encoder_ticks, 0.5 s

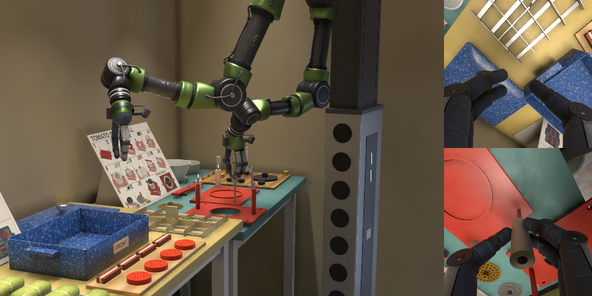R joints -72 3 86 -39 -92 -87, 270 131 117, -1 0 -100, -93 38 1, 12, tips 0 -14 144, 12 14 146, -12 14 146. L joints 48 18 90 -42 -106 -98, 353 631 253, 0 0 -100, -79 61 0, 27, tips 0 23 145, 12 -21 147, -12 -21 147. Torso joints 814. Base. Camera -733 1902 536, 50 -85 -16, -86 -51 0
1234,2080,3031,1600,1000,1061,12,0,-14,144,12,14,146,-12,14,146,2595,2251,3068,1573,847,930,27,0,23,145,12,-21,147,-12,-21,147,814,0,0,2048

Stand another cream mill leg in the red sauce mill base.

1234,2084,2990,1600,1030,1085,0,0,-9,142,12,8,144,-12,9,145,2595,2251,3068,1573,847,930,27,0,22,146,12,-21,147,-12,-21,147,814,0,0,2048
